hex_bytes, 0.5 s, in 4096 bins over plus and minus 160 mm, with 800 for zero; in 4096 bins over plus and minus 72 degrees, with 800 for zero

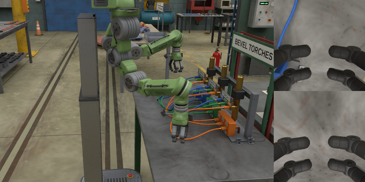R 204 652 1092, 4 100 -1, 33 0 94, 23, tips 18 -19 131, 18 19 131, -18 19 131, -18 -19 131. L 282 570 1879, 4 100 1, -32 1 95, 22, tips 18 19 131, 18 -19 131, -18 -19 131, -18 19 131. Base. Camera 738, 0 36 93, 100 -1 0

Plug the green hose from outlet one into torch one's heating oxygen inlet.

8058017FC800800800D1C8008008008008008008008008008008008008B2C069D67FA7FE74CD2D800800800800800800800800800800800800800800800
